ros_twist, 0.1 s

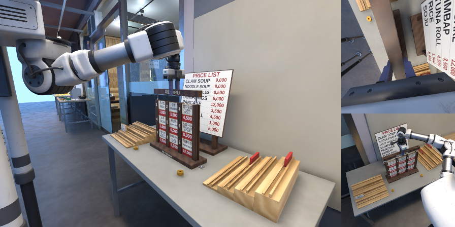R 762 41 341, 1 0 -100, 100 0 1, 28. Base. Camera 229 -631 391, 59 79 -18, 80 -60 -1

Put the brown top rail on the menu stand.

twist: {linear: {x: 0.002, y: -0.008, z: -0.058}, angular: {x: 0.00, y: 0.00, z: 0.00}}
gripper: {position: 0.000}
cmd_vel: {linear: {x: 0.000, y: 0.000}, angular: {z: 0.00}}
